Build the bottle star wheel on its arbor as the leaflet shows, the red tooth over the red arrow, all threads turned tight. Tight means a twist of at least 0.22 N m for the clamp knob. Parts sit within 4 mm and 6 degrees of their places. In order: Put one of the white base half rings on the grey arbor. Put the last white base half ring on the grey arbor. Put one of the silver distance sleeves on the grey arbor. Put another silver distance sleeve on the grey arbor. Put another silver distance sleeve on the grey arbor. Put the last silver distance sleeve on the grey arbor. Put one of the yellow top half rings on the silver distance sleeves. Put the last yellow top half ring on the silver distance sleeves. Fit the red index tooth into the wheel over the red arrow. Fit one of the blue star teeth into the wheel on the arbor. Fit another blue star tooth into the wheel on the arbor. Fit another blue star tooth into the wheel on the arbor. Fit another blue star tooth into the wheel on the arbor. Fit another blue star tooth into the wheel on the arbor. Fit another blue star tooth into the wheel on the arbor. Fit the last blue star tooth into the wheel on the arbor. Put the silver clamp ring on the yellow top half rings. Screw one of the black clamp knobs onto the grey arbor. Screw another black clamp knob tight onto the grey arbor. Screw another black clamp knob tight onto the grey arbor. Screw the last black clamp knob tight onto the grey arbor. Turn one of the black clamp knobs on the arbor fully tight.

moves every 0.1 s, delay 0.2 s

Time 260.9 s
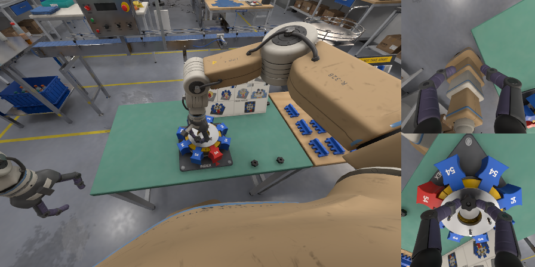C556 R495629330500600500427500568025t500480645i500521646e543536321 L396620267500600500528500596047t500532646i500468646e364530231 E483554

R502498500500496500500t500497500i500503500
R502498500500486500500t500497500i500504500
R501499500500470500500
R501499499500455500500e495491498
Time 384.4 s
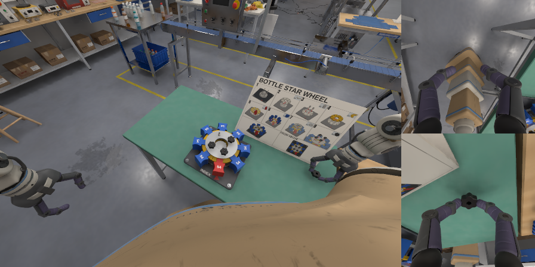C556 R620649301483598487562500421026t500480645i500523646e635540272 L395620267500600500528500596047t500532646i500468646e363530231 E483554

R443494521500467501500t500510497i500484495
R444488521500468501500
R445482521500469500500
R449477519500470500500e469501545
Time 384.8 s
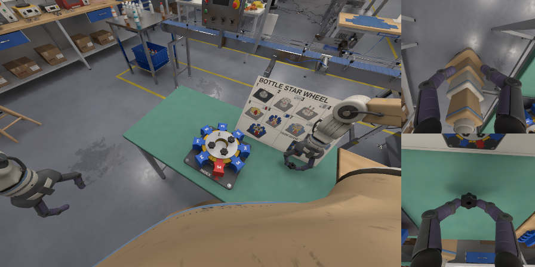C556 R599647309490598481589500455027t500479646i500523646e630545284 L395620267500600500528500596047t500532646i500468646e363530231 E483554

R450472518500471500500t500512496i500482494e464490546
R451470518500472500500t500515494i500479492e458481546
R451471518499472500500t500517493i500475490e450471543
R451473518499471500500t500511497i500484495e444467539
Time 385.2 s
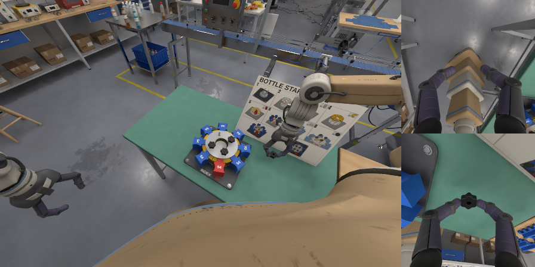C556 R577636317499598479600500498027t500479646i500523646e617544303 L396619267500600500528500596047t500532646i500468646e363529231 E483554

R451474519500471500500e442472531
R448476519500470500500e436474525
R447480519500469500500t500512496i500482494e434479519
R447485520500468501500e433485512
